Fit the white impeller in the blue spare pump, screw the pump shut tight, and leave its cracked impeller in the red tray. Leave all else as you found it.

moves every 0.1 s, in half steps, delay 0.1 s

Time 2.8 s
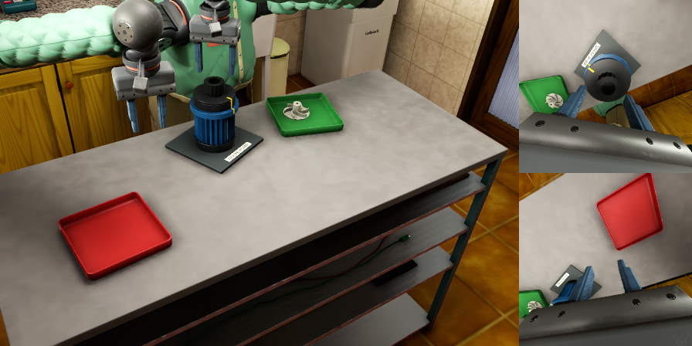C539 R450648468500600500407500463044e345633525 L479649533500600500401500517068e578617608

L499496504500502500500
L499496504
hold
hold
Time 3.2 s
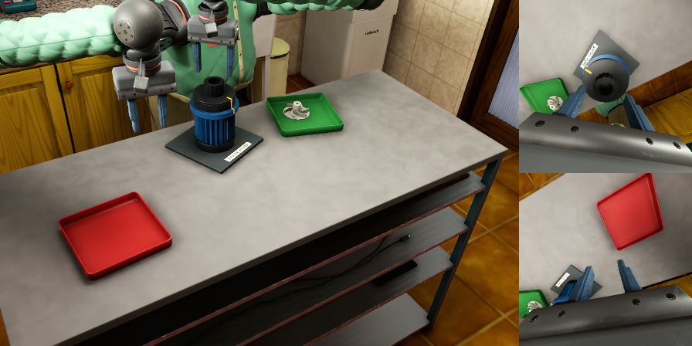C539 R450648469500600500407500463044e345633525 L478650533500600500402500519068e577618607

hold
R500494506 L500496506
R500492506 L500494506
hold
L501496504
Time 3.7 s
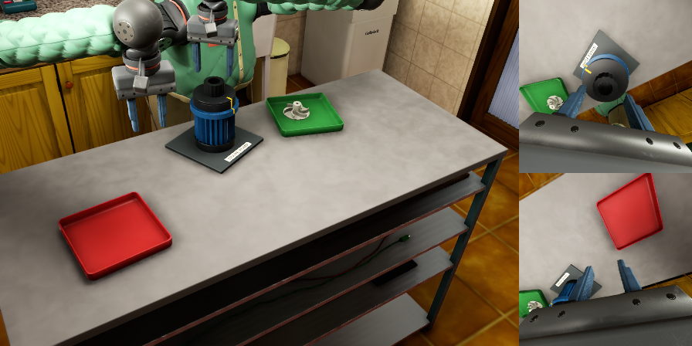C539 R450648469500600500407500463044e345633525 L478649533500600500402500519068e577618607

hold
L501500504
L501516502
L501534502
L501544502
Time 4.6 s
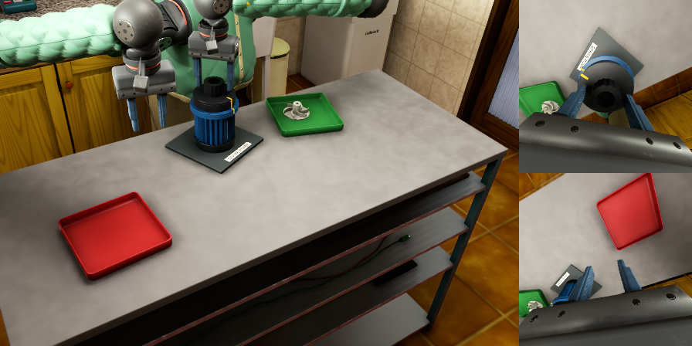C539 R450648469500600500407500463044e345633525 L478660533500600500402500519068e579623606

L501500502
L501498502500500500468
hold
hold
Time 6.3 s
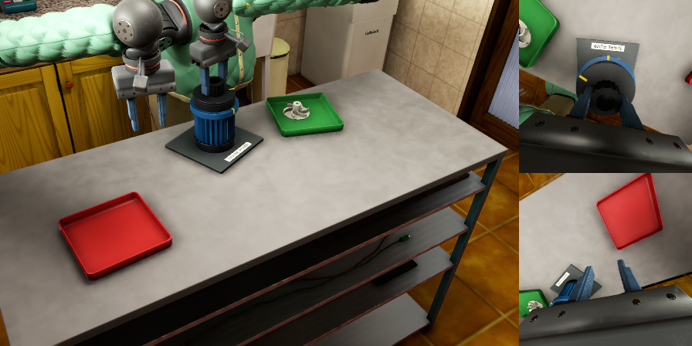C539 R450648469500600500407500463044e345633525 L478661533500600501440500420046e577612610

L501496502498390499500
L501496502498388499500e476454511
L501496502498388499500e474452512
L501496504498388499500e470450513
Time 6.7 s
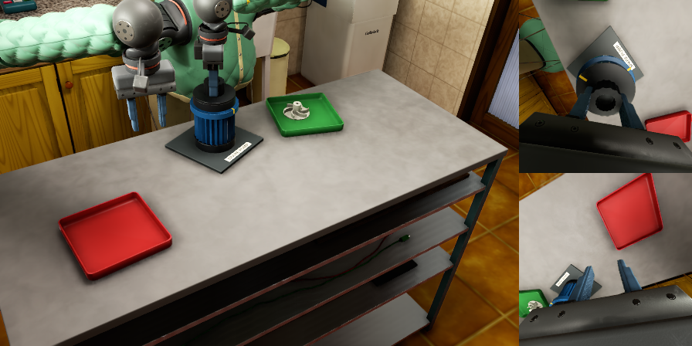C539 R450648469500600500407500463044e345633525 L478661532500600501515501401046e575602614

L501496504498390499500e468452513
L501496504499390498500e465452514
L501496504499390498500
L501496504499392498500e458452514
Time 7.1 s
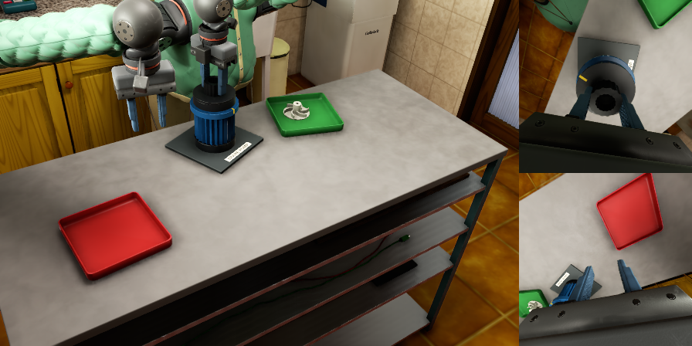C539 R450648469500600500407500463044e345633525 L478661532499600500583501444046e570590619

L501496504499390498500e451446516
L501496504499390498500e446448515
L501496504499392498500e444452516
L501496504499390498500e438450516
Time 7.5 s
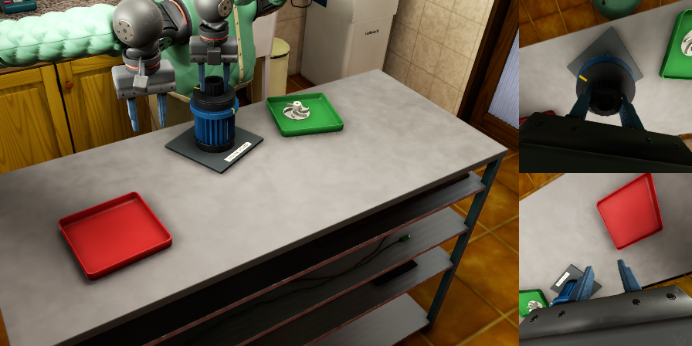C539 R450648469500600500407500463044e345633525 L478661532499600500598501518046e562578624

L501496504499390498500e435452514
L502496506500390500500e429454514
L502496506500390500500
L501496504500392500500
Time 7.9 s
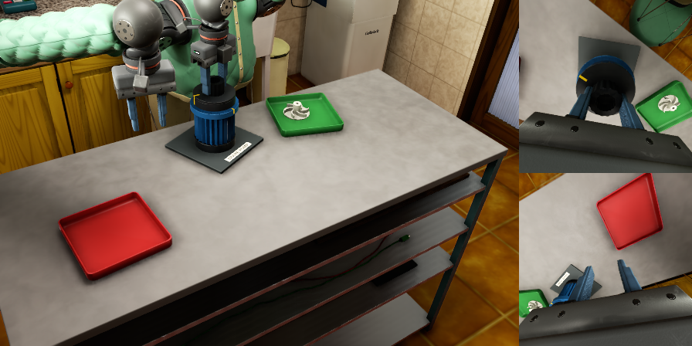C539 R450648469500600500407500463044e345633525 L478661532500600500555501583046e550566631

L501496504500406500500e463490496
L499496504500424500500e501516481
L501496504500448500500e525532472
L501496504500468500516e525534472
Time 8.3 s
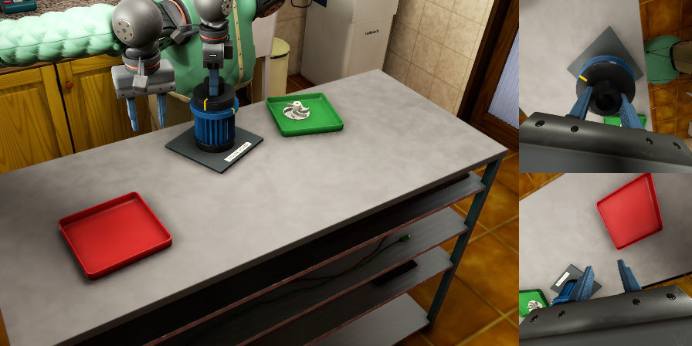C539 R450648469500600500407500463044e345633525 L478661532500600500491500600046e543561634

L501496504500486500500
hold
hold
hold
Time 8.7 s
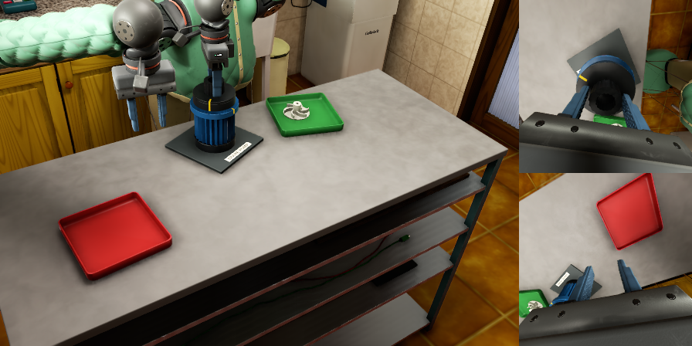C539 R450648469500600500407500463044e345633525 L478661533500600500476500597062e547564632

hold
L499498502500532500500
L499498504500568500500
L503498503500594500500e552560458
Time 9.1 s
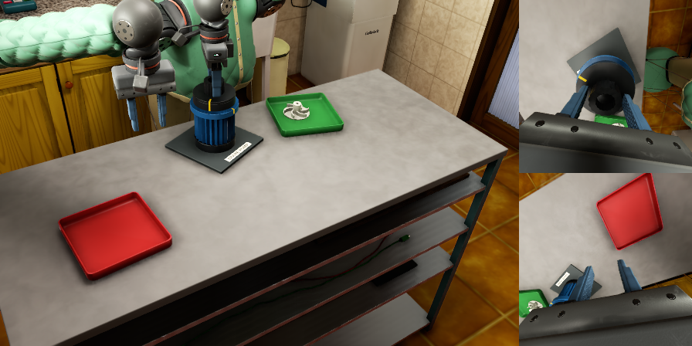C539 R450648469500600500407500463044e345633525 L478661533500600500484500599062e549565631

L503498503500606500500
L499496502500612500500e548568455
L499498502500610500500
L499496502499612498500e536570459
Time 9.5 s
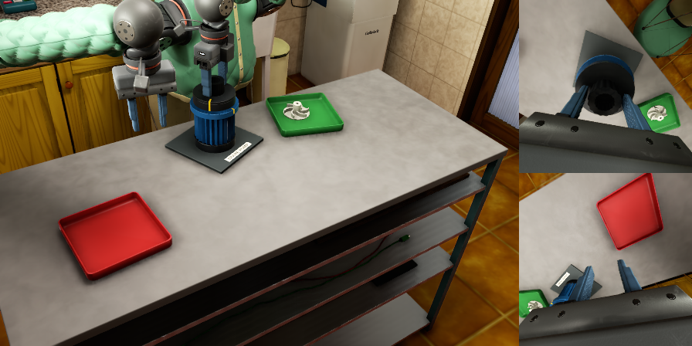C539 R450648469500600500407500463044e345633525 L478661533500600500554500584062e561577625

L501498504500612500500e533568462
L499496504500614500500
R501496504 L499498504500612500500e524570462
L499500502500610500500
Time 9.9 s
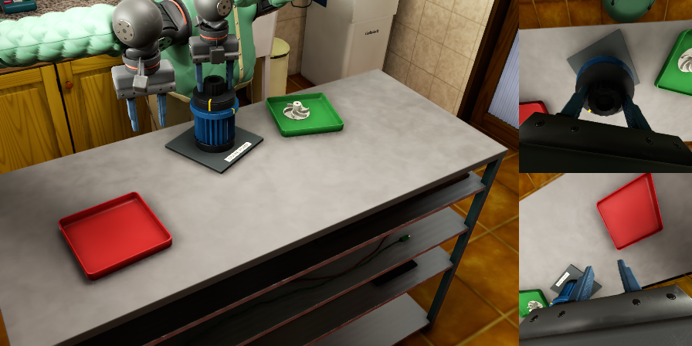C539 R450648469500600500407500463044e345633525 L478660533500600500599500517062e570589620

L499498502500612500500e515564466
L501496502499614498500
L499496504499612498500e508558469
L499498504500614500500
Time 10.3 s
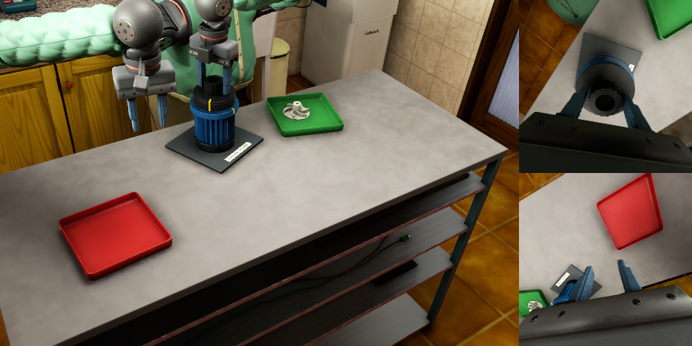C539 R450648469500600500407500463044e345633525 L478661532500600500581500441062e575601615

L501498504500610500500e504556472
L501498502500610500500
L499496502499614498500e499550475
L499498504499614498500
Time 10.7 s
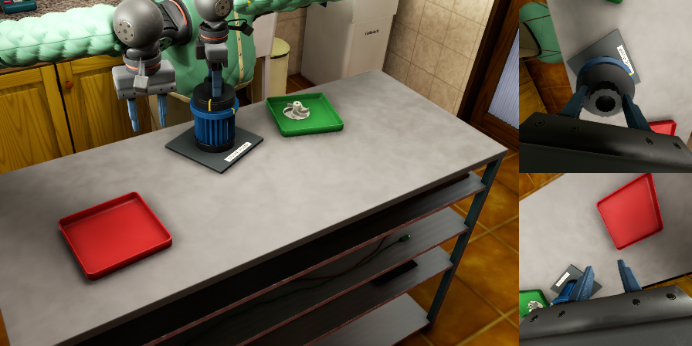C539 R450648469500600500407500463044e345633525 L478661533500600500513500401062e578612611

L499498504500614500500e498548478
L501498502500612500500
L501496502500614500500e496548478
L499496504500612500500
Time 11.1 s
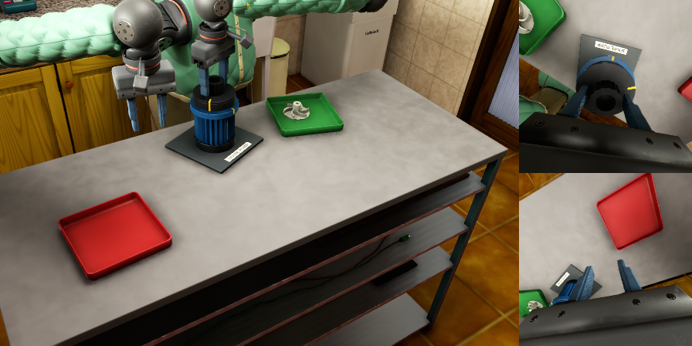C539 R450648469500600500407500463044e345633525 L478661532500600500436500423062e579621607

L501498504499612498500e493540481
L501498504499612498500
L499496502500610500500e492530486
L499498502500596500500e493498496
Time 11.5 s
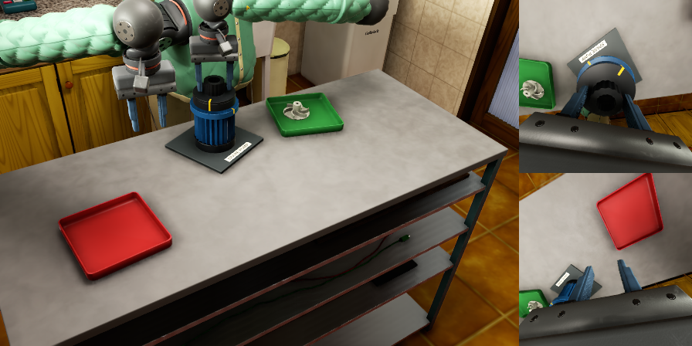C539 R450648469500600500407500463044e345633525 L478661533500600500400500494062e579629605

L501496502500576500500e492482500
L499496504500550500500
L499498504500528500500
L501498502500510500500
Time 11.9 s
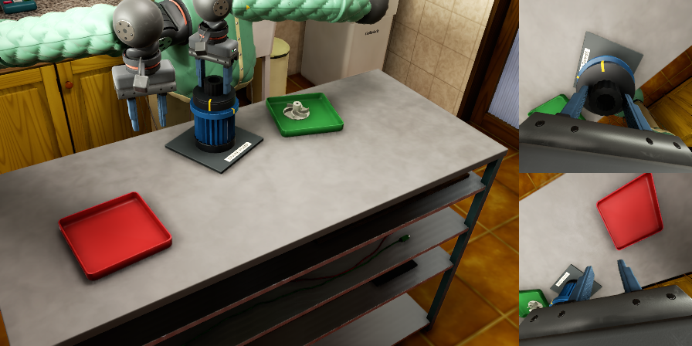C539 R450648469500600500407500463044e345633525 L478661533500600500413500549062e579627605

hold
hold
L499496504500500500474
hold
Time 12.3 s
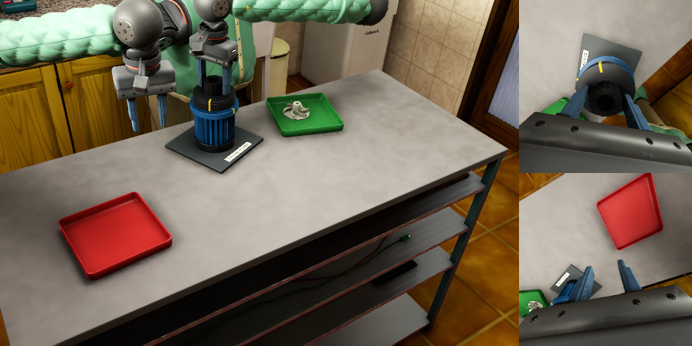C539 R450648469500600500407500463044e345633525 L478661532500600500415500553062e579628605

hold
hold
hold
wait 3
L501496504498472501500
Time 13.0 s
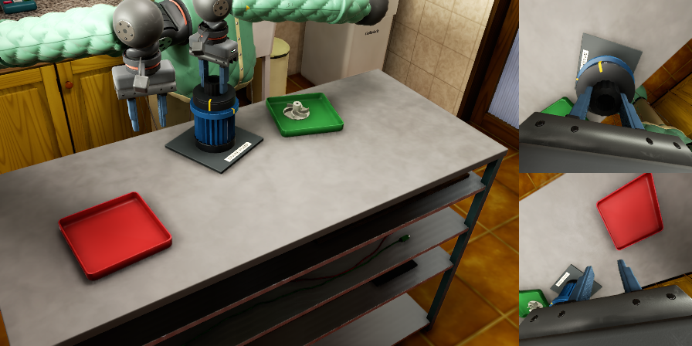C539 R450648469500600500407500463044e345633525 L478661532500600500415500553046e579628605

L499496504498440501500e494488500
L499494504498414501500
L499494504498398501500e491468507
L499492504498392501500
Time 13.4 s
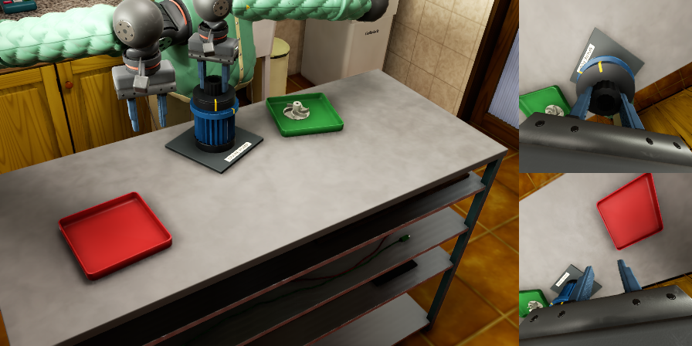C539 R450648469500600500407500463044e345633525 L478661532500600500402500518046e579625606

L499492504498390501500e490464507
L499492502498390501500e488462508
L499492502498390501500e486460508
L499492502498390501500e484462509
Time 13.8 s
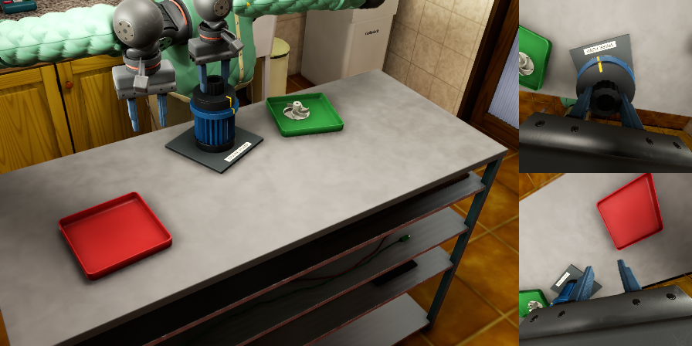C539 R450648469500600500407500463044e345633525 L478660532500600500418500443046e578616609

L499492502498392499500e482462509
L499492502498390499500e480460510
L499492502498390499500e478456510
L499492502499390498500e476454511
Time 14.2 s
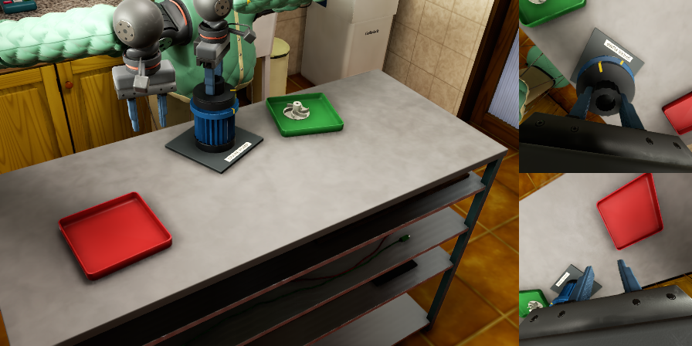C539 R450648469500600500407500463044e345633525 L478660532500600500483500401046e576607612

L499492502499392498500e474454512
L501492502499392498500e470452513
L501492502499390498500e466450514
L501492502499392498500e464452512
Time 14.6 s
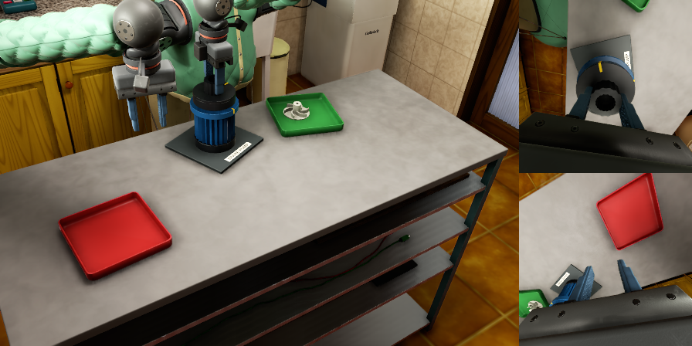C539 R450648469500600500407500463044e345633525 L478660532499600500559500419046e572595617

L501492502499390498500e460452513
L501492502499390498500e454450515
L501492502499390498500e451450516
L501492502499390498500e448450515
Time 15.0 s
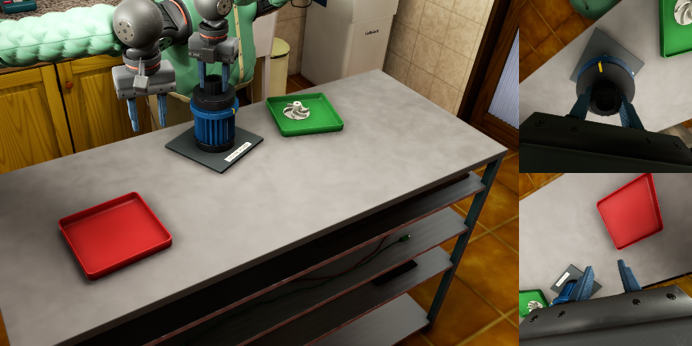C539 R450648469500600500407500463044e345633525 L478660532500600500599500485046e566584622

L501492502500392500500e446452513
L501492502500392500500e440452515
L501492502500390500500e434454517
L501492502500392500500e434458515
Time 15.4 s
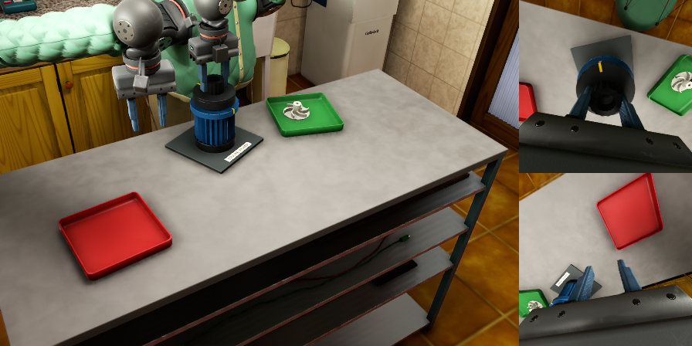C539 R450648469500600500407500463044e345633525 L478660532500600500580500560046e556571628

L501492504500390500500e429458514
L501492504500390500500e425462513
L501492504500394500500e427470513
L501492504500412500500e458490499
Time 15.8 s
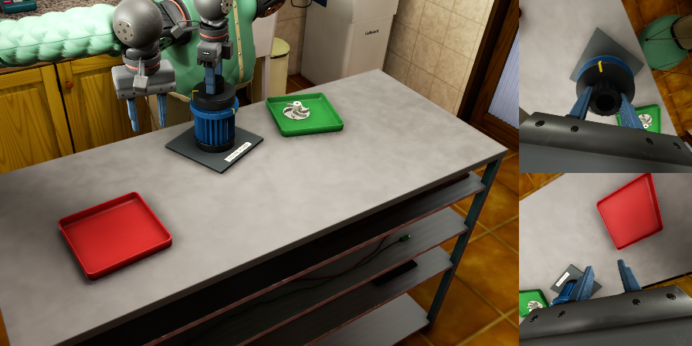C539 R450648469500600500407500463044e345633525 L478660532500600500513500599046e542560634

L501492504500438500500e498510484
L503496503500466500500e510518478
L503498503500488500500
hold
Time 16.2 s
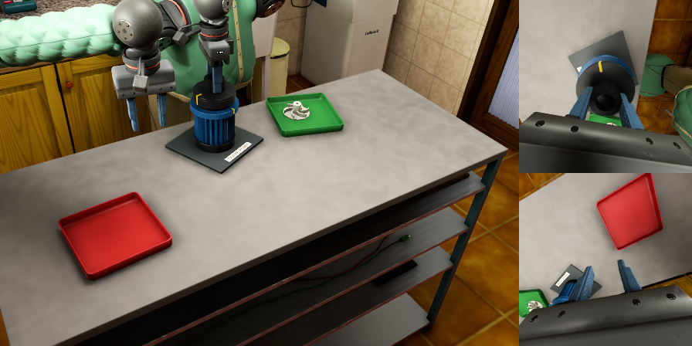C539 R450648469500600500407500463044e345633525 L478659532500600500466500594046e538558636

hold
hold
hold
L499480502e515520481
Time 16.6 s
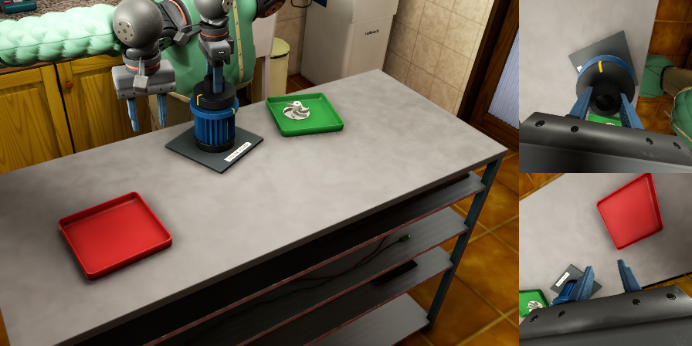C539 R450648469500600500407500463044e345633525 L478659533500600500465500594046e538558636

R502496508 L503462503e538528479
R509498524 L520440503e562534482
R519498545 L542430502e559524494
R530500570 L573446502
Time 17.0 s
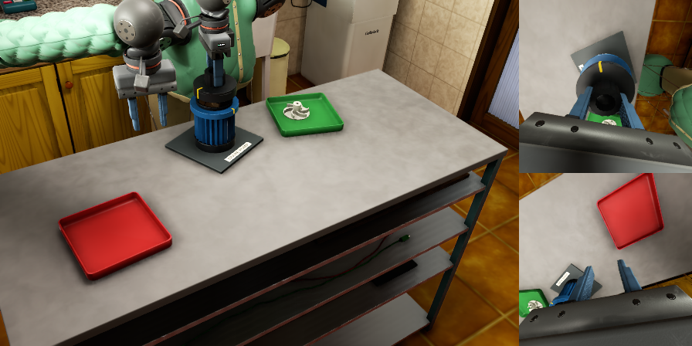C539 R450648470500600500407500463044e345633525 L479653532500600500465500594046e546561635

R537502587 L596474502
R540504597e504496499 L610494500
R543504598e506490498 L614498499
R540504597e510486497 L612498499
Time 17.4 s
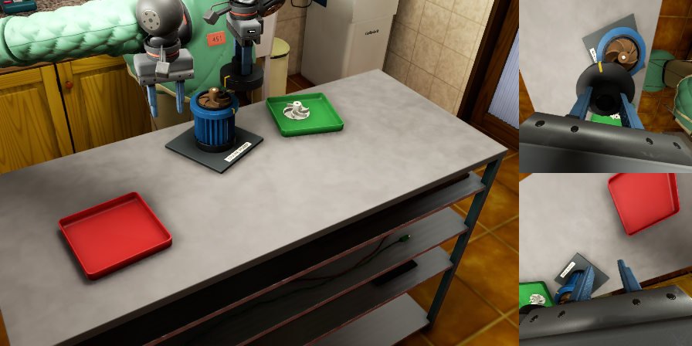C539 R458649487500600500407500463044e345633525 L498646532500600500465500594046e560563640

R541504601e513482496 L614494499
R541504601e517478495 L613496501
R543504598e521474494 L613496501
R542506596e523472493 L612496499
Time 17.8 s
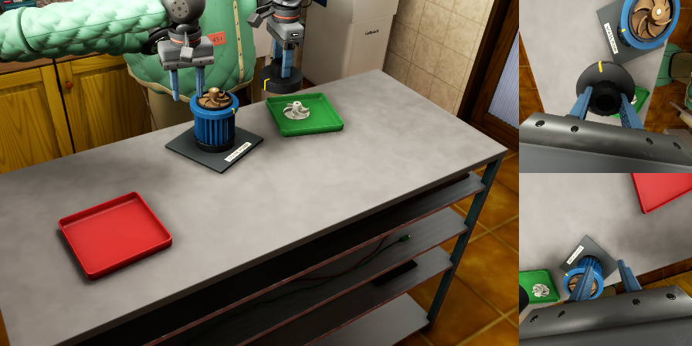C539 R466651507500600500407499463044e347629525 L522646531500600500465500594046e573566646

R541510594e527470492 L612498499
R534512584e527474492 L612496499
R529512573e525476493 L612496499
R521508550 L610496500
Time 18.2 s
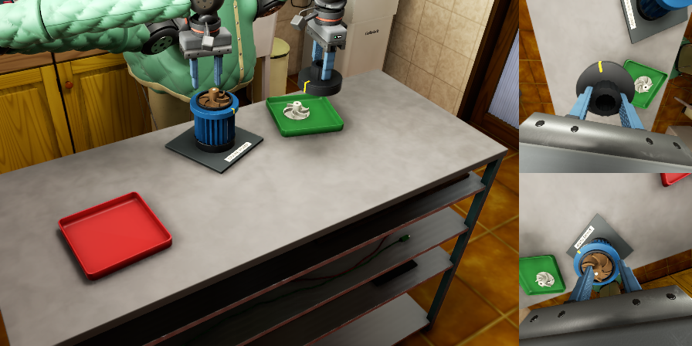C539 R475653526499600500407499463044e352622524 L546646531500600500465500594046e584571651

R514504534 L612496499e538532502
R507502517 L602496500e531528499
L585496501e524526495
L561496501
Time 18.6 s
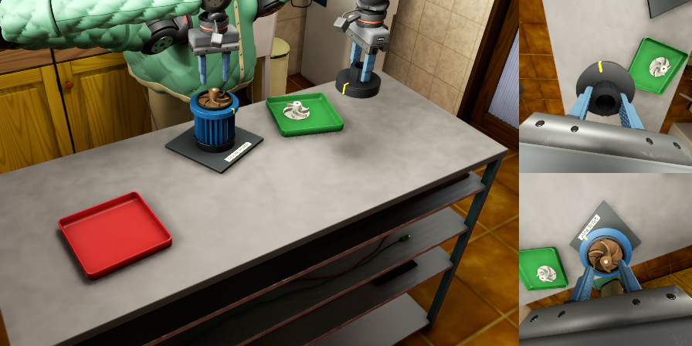C539 R478655533500600500407500463044e354619524 L568646530500600500465500594046e592575654

L540494503
R499496504 L520494503
hold
hold
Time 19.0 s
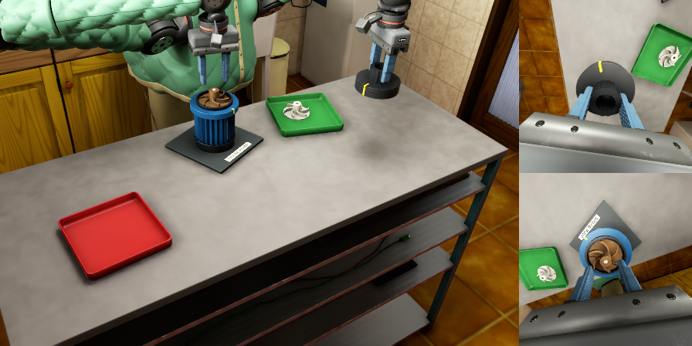C539 R478655533500600500407500463044e354619524 L578646530500600500465500594046e595577656

hold
R501512502
R501526502
R501534502
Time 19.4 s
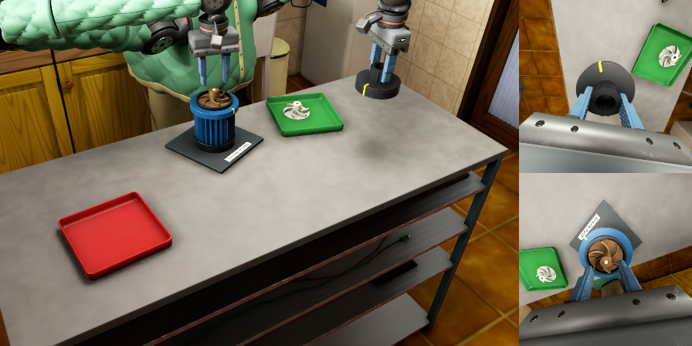C539 R478657533500600500407500463044e354620524 L578646530500600500465500594046e595577656

R499532502
R499524504e501508496
R499514504e503502497
R501504504
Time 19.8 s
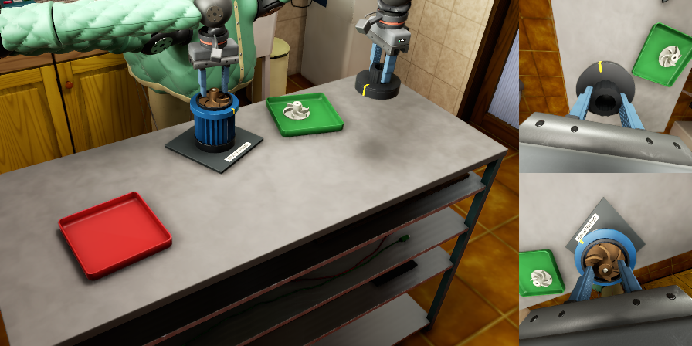C539 R478664533500600500407500463044e354623523 L578646530500600500465500594046e595577656

hold
hold
R501496502500500500469
hold
hold
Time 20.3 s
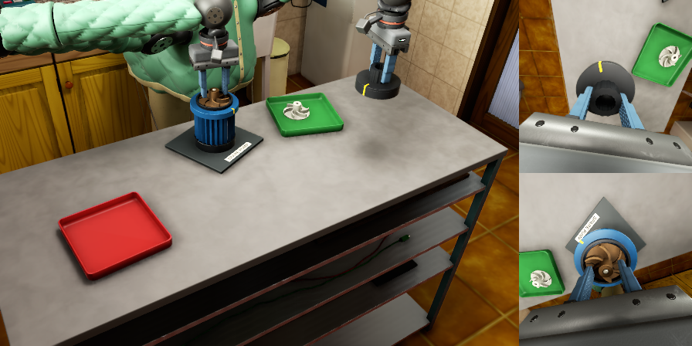C539 R478665533500600500407500463044e354623523 L578646530500600500465500594046e595577656

hold
hold
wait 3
R499480504
R499464504
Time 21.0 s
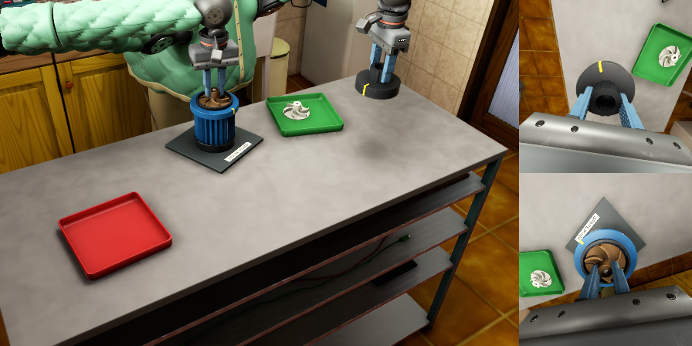C539 R478665533500600500407500463022e354623523 L578646530500600500465500594046e595577656

R501450502
R500442500e509478504
R490436486e500484506
R480436466e491500505
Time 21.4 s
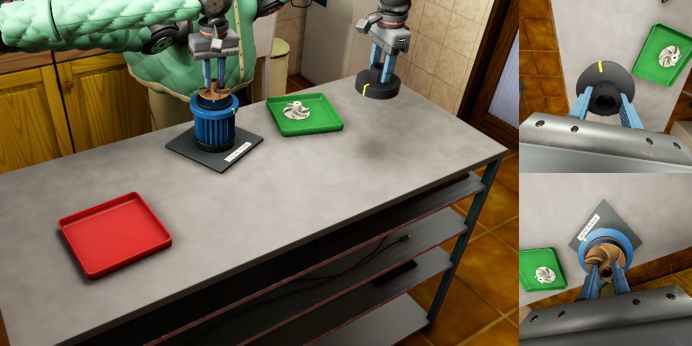C539 R478657533500600501407500463022e354620524 L578646530500600500465500594046e595577656

R465464437e480526502
R454498413e471544502
R448516405e469556501
R448518405498500501500e471552502
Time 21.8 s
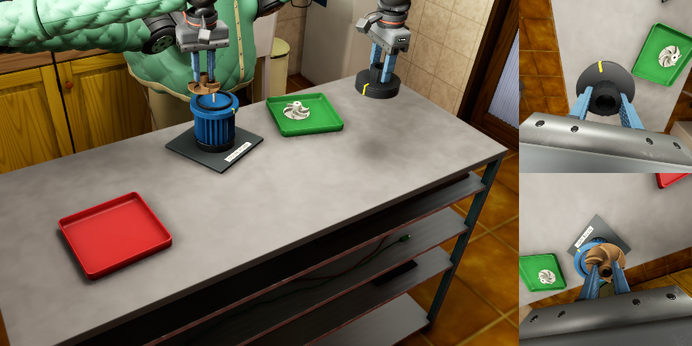C539 R471649520500600501407500463022e349624525 L578646530500600500465500594046e595577655

R448520407e474546503
R448522407e478546502
R449526409e482544501
R451530408e486534502
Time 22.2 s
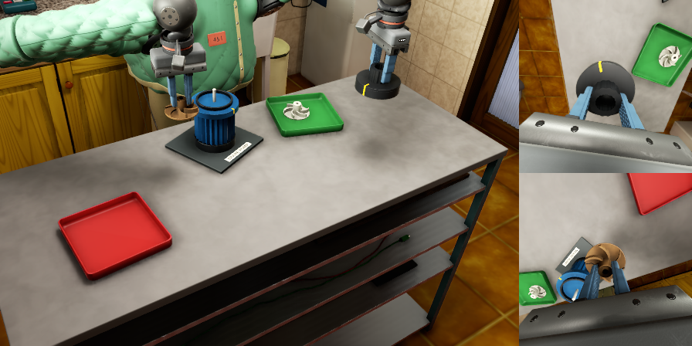C539 R460654499500600501407501463022e343635526 L578646530500600500465500594046e595577656

R451534408e488532501
R451534408e492528500
R449534409e494524500
R451534408e499524496
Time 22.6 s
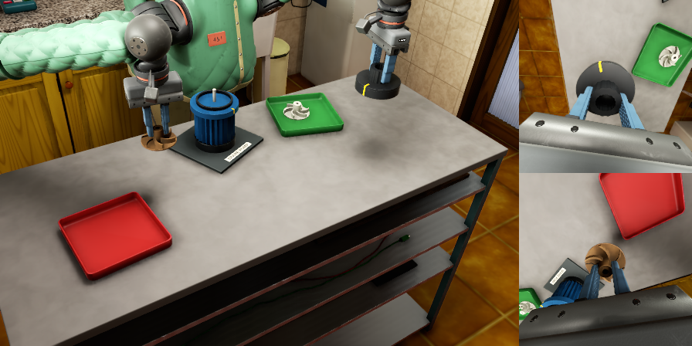C539 R450662479500600501407501463022e339643527 L578646530500600500465500594046e595577656

R451534410e501520496
R451538408e505512495
R452540412e507506494
R455546415e512502490
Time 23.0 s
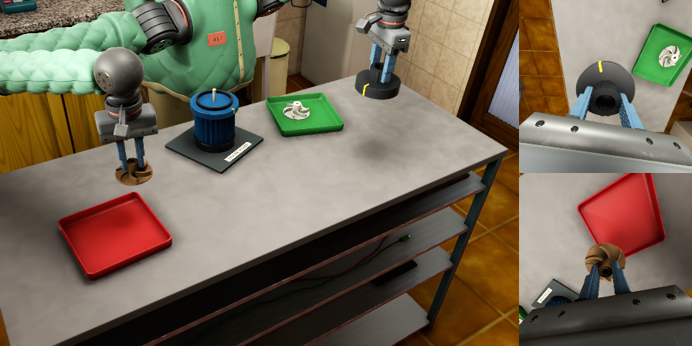C539 R439670460500600501407501463022e338648527 L578646530500600500465500594046e595577656

R467556437e509502493
R478562460e505514495
R489552482
R496536495
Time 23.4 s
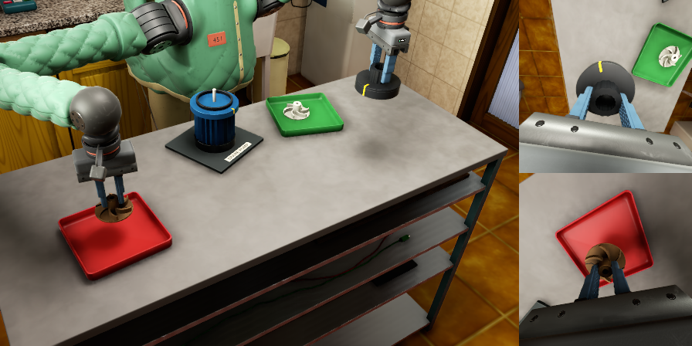C539 R432682445500600500407500463022e338651527 L578646530500600500465500594046e595577656

R500516500
hold
hold
hold
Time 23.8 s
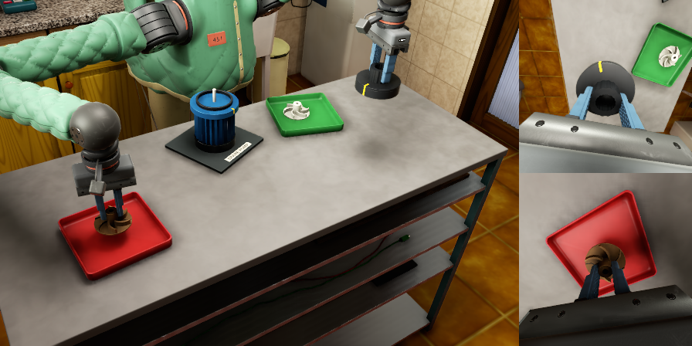C539 R431687444500600500407500463022e337653527 L578646530500600500465500594046e595577656

R501512504
R501528502
R501538502
R501534502
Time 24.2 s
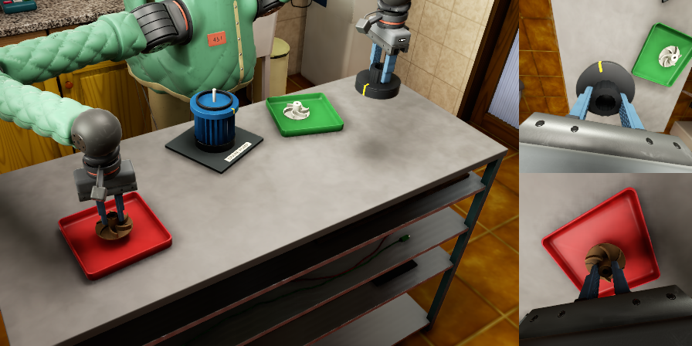C539 R431691444500600500407500463022e337653527 L578646530500600500465500594046e595577656

R501526504
R501518504500500500522
hold
hold
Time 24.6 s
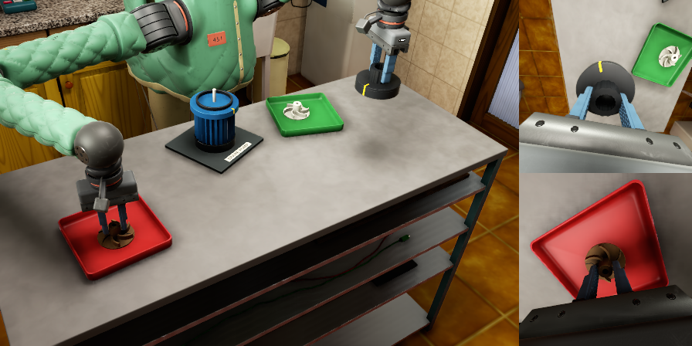C539 R431698444500600500407500463037e337655527 L578646530500600500465500594046e595577656

hold
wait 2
R499470502
R502442506
R515418523
